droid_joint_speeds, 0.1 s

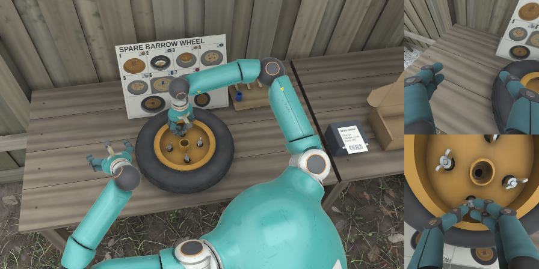R joints 143 50 -98 90 -63 82 165, 527 -52 90, 0 0 -100, 18 98 0, 5, tips 0 -15 145, 12 11 146, -12 4 144. L joints 87 87 -23 134 -115 84 -30, 543 229 199, 81 -11 -58, -14 -99 -1, 105, tips 0 62 145, 12 -60 147, -12 -60 147. Torso joints 345. Base. Camera -115 395 1246, 42 -36 -84, -64 -77 1

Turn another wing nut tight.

[0.00, 0.00, 0.00, 0.00, 0.00, 0.00, 0.00, 0.94, 0.000, 0.000, 0.000, 0.000, 0.000, 0.000, 0.000, 0.000, 0.000, 0.00, 0.00, 0.00, 0.00, 0.00, 0.00, 0.00, 0.17, 0.000, 0.000, 0.000, 0.000, 0.000, 0.000, 0.000, 0.000, 0.000, 0.000, 0.000, 0.000, 0.00]
